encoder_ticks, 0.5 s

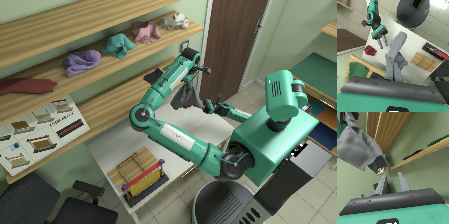R joints 5 23 -29 111 -40 19 83, 545 -41 343, 57 74 36, 82 -52 -22, 33. L joints 112 29 -84 103 112 -94 -86, 515 50 581, 5 -13 -99, -29 95 -14, 2. Torso joints 771. Base. Camera -85 673 1405, 50 -39 -77, -63 -78 -1
2105,2308,1721,3316,1587,2259,2987,33,3323,2376,1093,3217,3320,984,1073,2,771,0,0,2048

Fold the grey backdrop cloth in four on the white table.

2048,2124,1726,3295,1568,2197,2893,30,3336,2366,1081,3226,3311,996,1213,0,771,0,0,2048
